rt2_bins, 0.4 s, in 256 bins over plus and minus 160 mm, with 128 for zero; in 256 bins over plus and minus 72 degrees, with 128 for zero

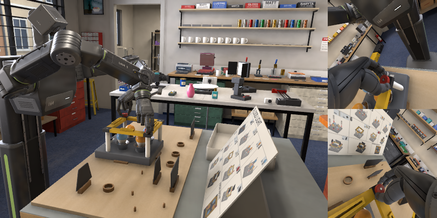R 593 -120 159, 0 0 -100, 48 -87 0, 18, tips 12 24 104, 20 53 106, 5 55 105, -9 35 47, -18 35 43. L 425 54 158, 0 -1 -100, 68 74 -1, 18, tips 13 -24 104, 20 -54 105, 5 -55 105, -8 -35 48, -18 -34 43. Base. Camera 859 -964 476, -23 94 -26, 97 25 3

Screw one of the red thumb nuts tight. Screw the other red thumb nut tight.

0 128 128 129 128 128 134 202 128 116 131 129 136 130 128 135 130 128 128 129 128 128 128 128 128 129 129 128 133 204 130 138 131 129 122 130 128 120 131 128 128 128 128 129 129 128 128 128
